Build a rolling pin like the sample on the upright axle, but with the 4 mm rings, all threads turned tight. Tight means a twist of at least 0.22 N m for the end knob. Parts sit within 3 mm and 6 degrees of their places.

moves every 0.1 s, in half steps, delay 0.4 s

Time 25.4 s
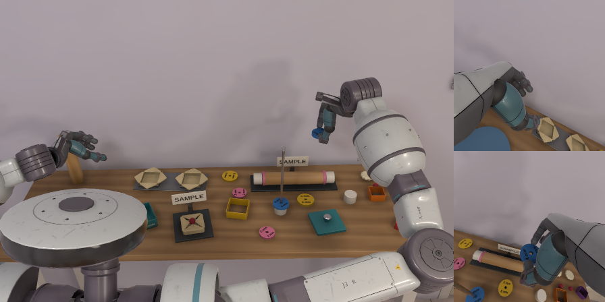C536 R569692527474597504514499599028t523526634i524591636m509556579e600684394 L389700528563561547557505418061t522482653i533401654m509401654e270694430

L389514517505488489500
L391524518505488489500
L397540516507488490500
L418562513505488489500
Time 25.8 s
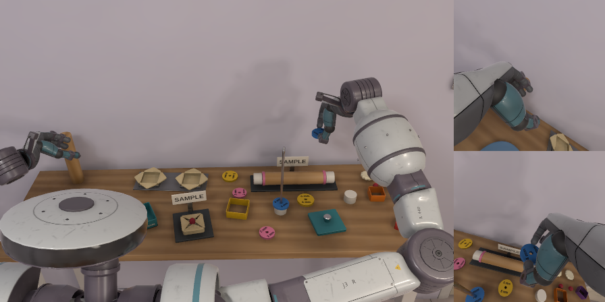C536 R569693527474597504514499599028t523526634i524591636m509556579e600684394 L367700532563556553562504422061t522482653i533401654m509401654e262695410

L443578510505488489500
Rt503524491 L471588514504490492500
L493586520505492494500
L512564526
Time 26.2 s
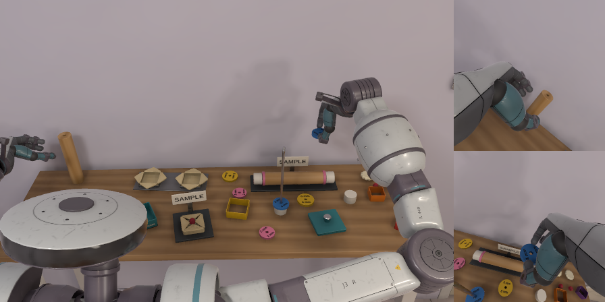C536 R569692527474597504514499599028t523526634i524591636m509556579e600684394 L345705535563549560568502427061t522482653i533401654m509401654e259695393

L521536529500496497500
L515512521
hold
L500498500500500500500
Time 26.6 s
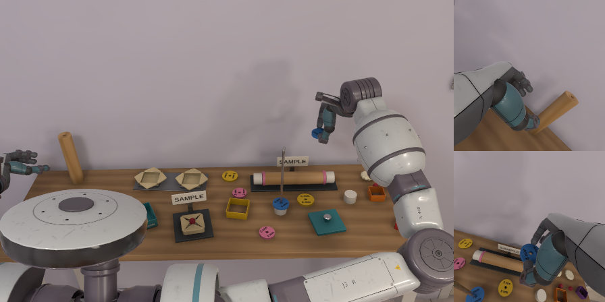C536 R569692527474597504514499599028t524526634i524591636m509556579e600684394 L337721538562544566573500431061t522482653i533401654m509401654e258696390

L500498497
hold
L508502504
L521502512
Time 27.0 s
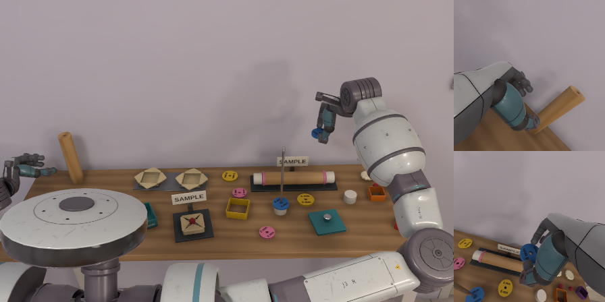C536 R569693527475597504514499599028t524526634i524591636m509556579e600684395 L340726542561543567574499433061t522482653i533401654m509401654e259698396

L535504521e508508541
L546504529503500500500e513508555
L548504535
L544508537
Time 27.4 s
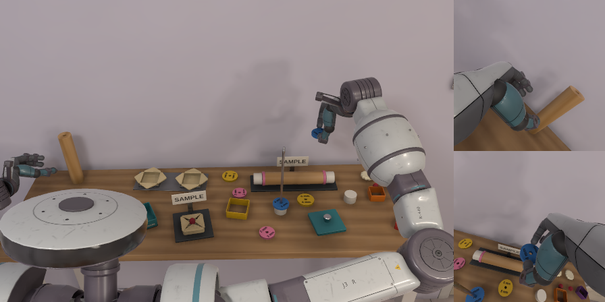C536 R569692527475597504514499599028t524526634i524591636m509556579e600684394 L340725542561543567574499432061t522482653i533401654m509401654e259698396

L537508537
L532508534
L526506528
L521506522
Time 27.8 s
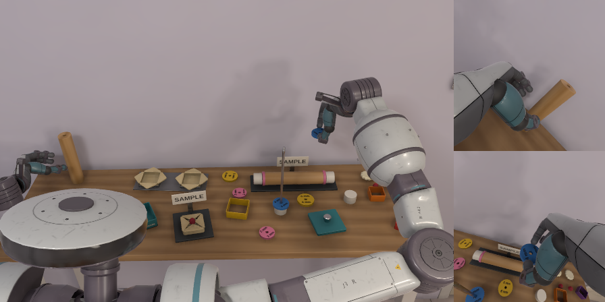C536 R569693527475597504514499599028t524526634i524591636m509556579e600684394 L348726547561542567574500432061t522482653i533401654m509401654e261700406

L515504514
hold
L501500502
hold
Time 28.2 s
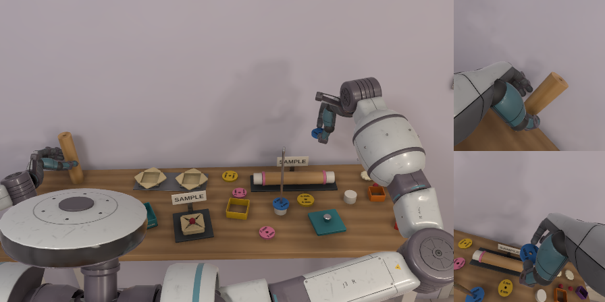C536 R569693527475597504514499599028t524526634i524591636m509556579e600684394 L355728554561542567574500432061t522482653i533401654m509401654e265703416

hold
L499502498t500496500i500503500m500503500
L498502497t500495500i500505500m500505500
Lt500495500
Lt500496500i500505500m500505500
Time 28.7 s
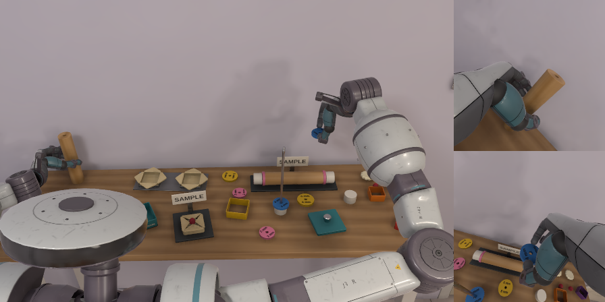C536 R569692527475597504514499599028t524526634i524591636m509556579e600684394 L357728556561542567574500432061t522482653i533401654m509401654e266704418

Lt500496500i500505500m500505500
Lm500505500
Lt500497500i500504500m500505500
Lt500496500i500504500m500505500
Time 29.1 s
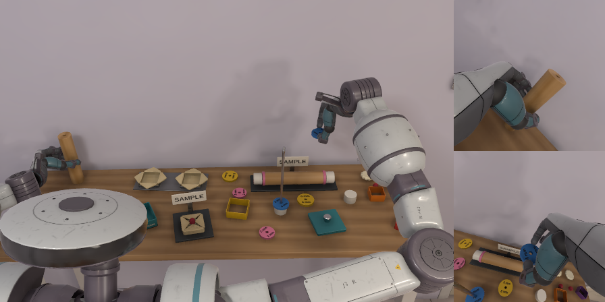C536 R569692527474597504514499599028t524526634i524591636m509556579e600684394 L356729556561542567574500432052t522478653i533406654m509406654e265704418

Lt500501500i500504500m500505500
Li500504500m500499500
Lt500493499i500502500m500503499
L500498500t501476495i499507498m500509497
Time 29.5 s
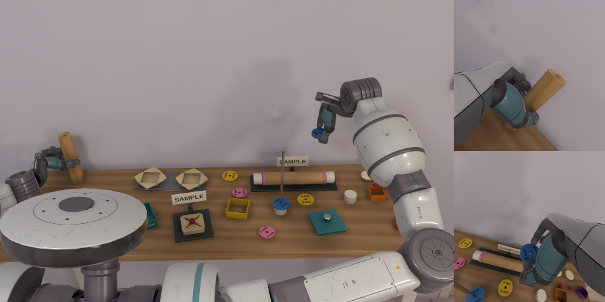C536 R569693527474597504514499599028t524526634i524591636m509556579e600684394 L356729556561542567574500432043t522475653i533411654m509412654e265704418

L500488500t503463490i499514496m500516495
L500476500t504462488i498517495m499518493
L500458500t504463488i498519495m499520493
L499446498t504463488
L499446498500502500500e499480498
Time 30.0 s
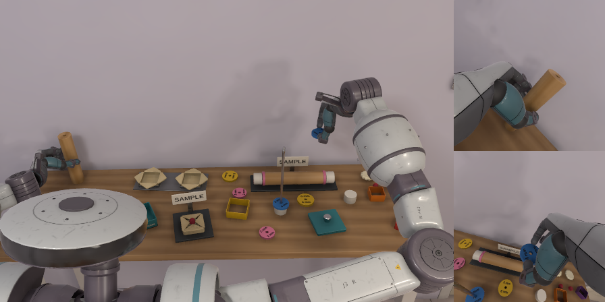C536 R569693527474597504514499599028t524526634i524591636m509556579e600684394 L356729556561542567574500432039t522473653i533414655m509414654e265704418

L499458498e499482498
L500476500
L500490500
hold
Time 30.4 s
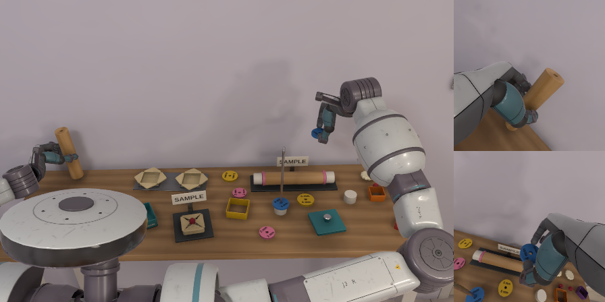C536 R569693527475597504514499599028t524526634i524591636m509556579e600684394 L356722556561542567574500432036t521471653i533415654m509414654e265703418

hold
hold
L516494495500502500500
L539486492500504500500
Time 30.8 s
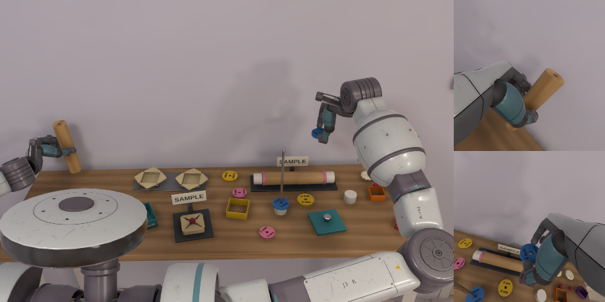C536 R569693527475597504514499599028t524526634i524591636m509556579e600684394 L356716556562542566573500432036t521471653i533415654m509414654e265700418

L569476486500508500500
L590468484500510500500e519496546
L600464481498512501500e527492557
L605462480498512501500e530492562
L606462479500512500500e534492564
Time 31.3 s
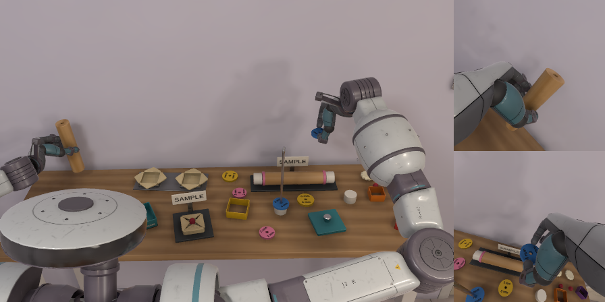C536 R569692527475597504514499599028t524526634i524591636m509556579e600684394 L361715555563542565572500431036t521471653i533415654m509414654e266700419

L605462480500512500500e534492564
L605462480500514500500e541492566
L605464480498514501500e545490569
L605464480500514500500e550484568
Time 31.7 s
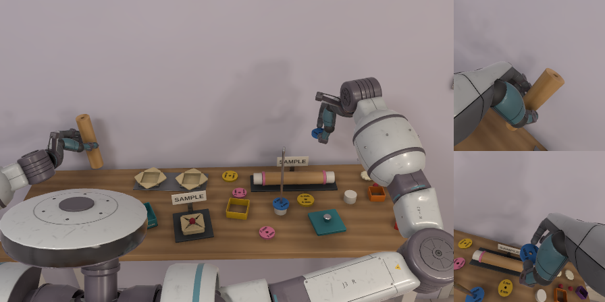C536 R569692527475597504514499599028t524526634i524591636m509556579e600684394 L381708551568543560566500425036t521471653i533415654m509414654e270700430

L603462479500512500500e552484568
L603462479500512500500e557480567
L605462480500514500500e561480567
L605464480500514500500e562478564
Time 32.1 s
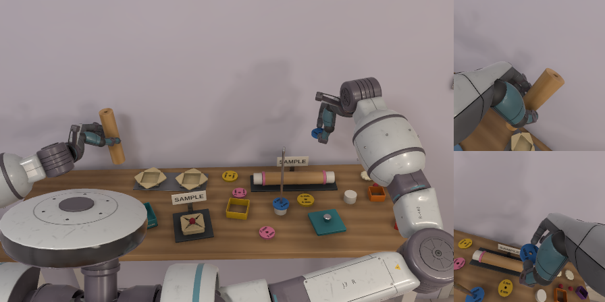C536 R569693527475597504514499599028t524526634i524591636m509556579e600684395 L403700547572543554560500420036t521471653i533415654m509414654e278698443

L605464480500512500500t505462487e567478565
L605462480501512502500e570476562
L605462480501512502500e576474561
L603462479500512500500e576476556
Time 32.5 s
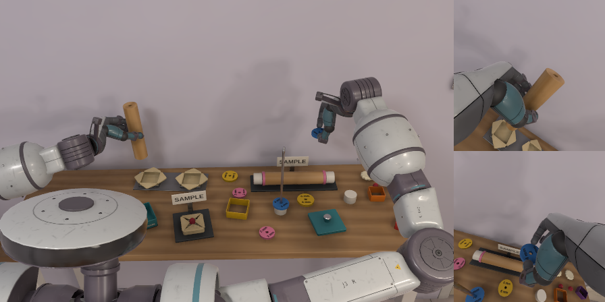C536 R569692527475597504514499599028t524526634i524591636m509556579e600684394 L424693543577543547552500415036t521471653i533415654m509414654e289694457

L603464479498512501500e579474554
L605462480500514500500e580470548
L603462482500514500500e582470544
L605462480500512500500e582470541
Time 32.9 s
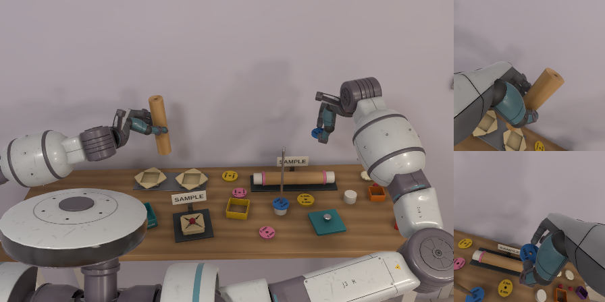C536 R569692527475597504514499599028t524526634i524591636m509556579e600684394 L445686539580544541545500411036t522471653i533414654m509414654e303689469

L605462480500512500500e587468538
L605464480500512500500e589468534
L605464480500512500500e590474531
L605464480500512500500e589472527
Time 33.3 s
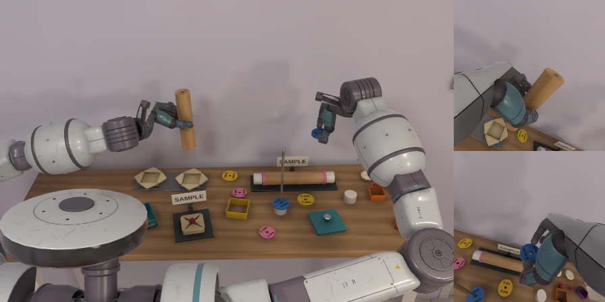C536 R569693527475597504514499599028t524526634i524591636m509556579e600684395 L466679535583545533537500407036t522471653i534414654m509414654e319684479

L603462482500512500500e591472523
L603462479500512500500e590470518
L603464479500512500500e591474515
L604462476500512500500e594472510
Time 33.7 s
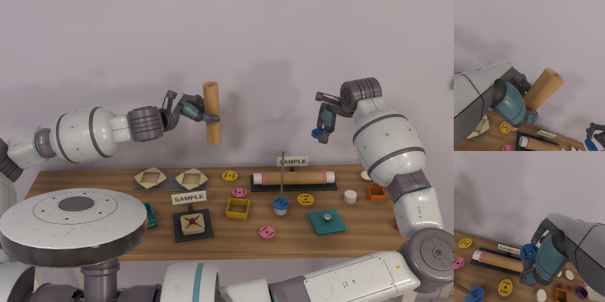C536 R569693527475597504514499599028t524526634i524591636m509556579e600684394 L488672531585545526529500404036t522471653i534414654m509414654e337678487

L603464474500512500500e589474507
L600466467500512500500e588472502
L592470463500510500500e582478500
L569476459e563484498
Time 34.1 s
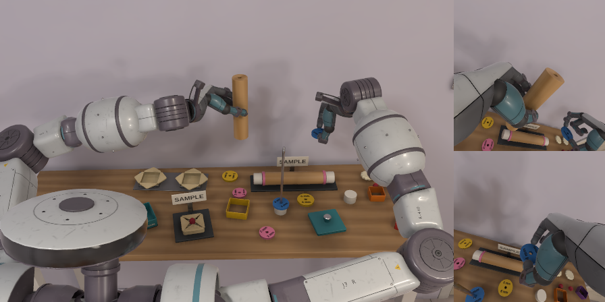C536 R569693527475597504514499599028t524526634i524591636m509556579e600684395 L509664527587546518521499402036t522471653i534414654m509414654e355672491

L543488464500502497500e540488498
L518494477
hold
L497500500500500500500
